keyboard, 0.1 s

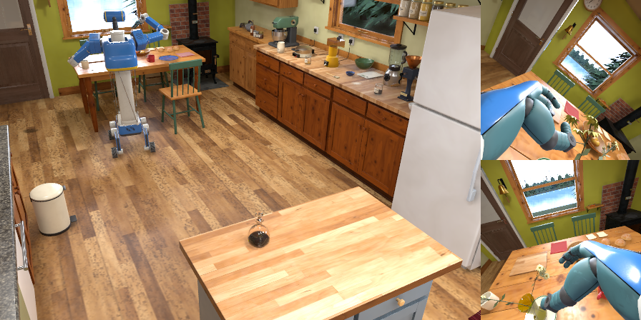R -1236 976 5055, -76 64 -13, -5 14 99, 75, tips 15 2 125, 21 92 125, 4 92 125. L -1597 1089 4933, 59 18 79, 81 -13 -57, 21, tips 17 -22 106, 17 -72 108, 6 -43 74. Base. Camera 1276, 0 47 88, 100 0 0

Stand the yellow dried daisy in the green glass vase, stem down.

R> x1 L> a20 r5 s7 j1
